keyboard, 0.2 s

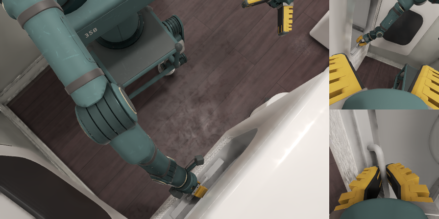R 113 964 -66, 61 73 -32, 54 -67 -50, 6. L 261 668 388, -59 19 -79, -81 -20 56, 87. Camera 1435, 0 98 21, 100 0 0

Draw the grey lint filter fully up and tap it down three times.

R> x6
